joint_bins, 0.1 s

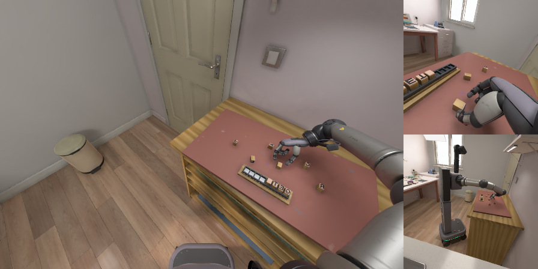R joints 114 64 39 66 160 85 115, 436 -324 900, -48 30 -83, 53 85 0, 19, tips 13 17 104, 13 61 105, 6 36 62, -8 34 55. Torso joints 724. Base. Head 0 48. Camera 130 -3 1395, 67 0 -74, 0 -100 0

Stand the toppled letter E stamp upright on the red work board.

125 129 130 129 127 127 128 23 128 128 128 128 128 128 128 128 128 128 128 128 127 128 128 128 128 128
